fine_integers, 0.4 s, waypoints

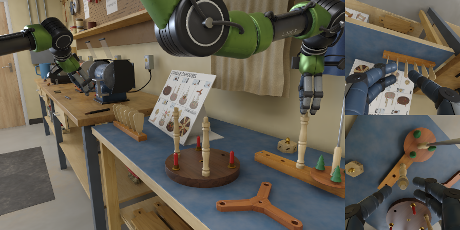R 654 -366 204, -1 1 -100, -85 -53 0, 34, tips 0 -26 145, 12 25 147, -12 25 146. L 359 308 232, 50 3 -87, -1 100 3, 17, tips 0 18 146, 12 -17 146, -12 -17 146. Base. Camera -72 -590 361, 68 69 -24, 71 -70 -3
65363,-36603,20445,-27432,15230,172,3406,0,-2605,14545,1151,2489,14653,-1152,2535,14618,35896,30817,23203,29,26201,436,1746,0,1779,14570,1152,-1676,14642,-1151,-1676,14642,0,0,0

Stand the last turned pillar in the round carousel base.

65487,-36688,17578,-27433,15235,67,3398,0,-2565,14525,1152,2522,14661,-1151,2545,14611,35857,30843,23204,28,26197,435,1783,0,1806,14578,1152,-1712,14653,-1151,-1712,14653,3,20,4
